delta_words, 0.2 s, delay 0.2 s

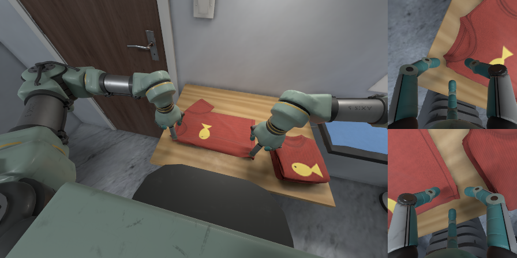R 247 479 268, 3 99 12, 28 11 -95, 55, tips 0 -36 147, 31 18 147, -31 18 147. L -90 478 354, 3 99 13, 69 -12 71, 56, tips 0 36 147, 31 -18 146, -31 -18 146. Base. Camera 1350, 0 81 59, 100 0 0

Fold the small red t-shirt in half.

R right 11 up 9 away 42 tipnear 4 tipleft 1 close 1t500500500i501501500m500500500 L right 8 up 9 away 44 tipnear 4 tipleft 1 close 1t500500500i500500500m500500500 B500500500
